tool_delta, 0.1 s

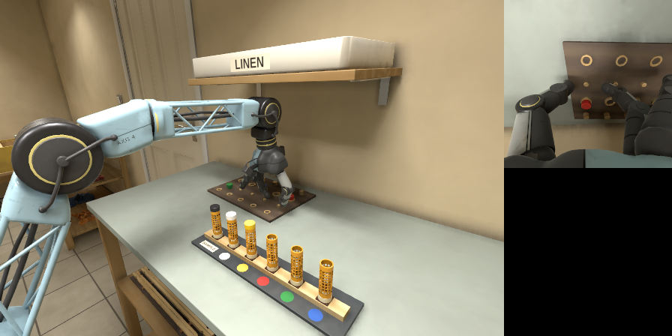R 54 365 747, 11 99 12, -65 -2 76, 48, tips 0 -37 176, 30 125 157, 0 35 178, -30 125 157. Camera 416, -2 33 94, 100 5 0

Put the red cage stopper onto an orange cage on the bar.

R452499504500499500499t500500500i500500500m500500500r500500500
